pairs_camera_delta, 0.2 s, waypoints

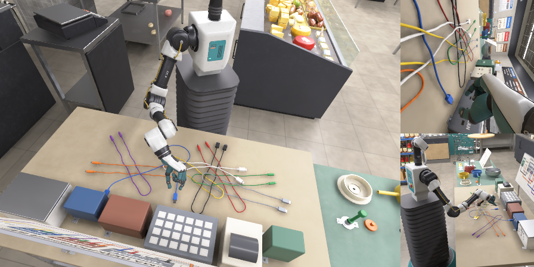R -106 223 916, -12 99 7, 99 12 -1, 17, tips 15 25 125, 15 69 126, 6 43 74, -10 40 66, -21 39 59. Base. Camera 910, 7 -65 -75

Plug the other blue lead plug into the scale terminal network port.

position x=+1 y=+0 z=+0 rotation rx=+0.1 ry=-0.3 rz=-0.3 thumb thumb_x=+0 thumb_y=+0 thumb_z=+0 index index_x=+0 index_y=+0 index_z=+0 middle middle_x=+0 middle_y=+0 middle_z=+0 ring ring_x=+0 ring_y=+0 ring_z=+0 little little_x=+0 little_y=+0 little_z=+0 | base forward=+0 left=+0 turn_left=+0.0
